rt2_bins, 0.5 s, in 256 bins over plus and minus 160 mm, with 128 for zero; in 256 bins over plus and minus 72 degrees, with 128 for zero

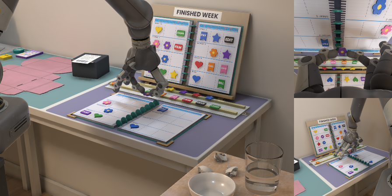R 465 -366 56, 18 -4 -98, 41 91 3, 24, tips 0 -27 158, 30 111 167, 0 20 160, -30 111 168. Base. Camera -916 -667 589, 91 20 -36, 21 -98 -2

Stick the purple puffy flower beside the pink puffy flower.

0 117 200 113 128 127 128 240 128 128 128 128 128 128 128 128 128 128 128 128 128 128 128
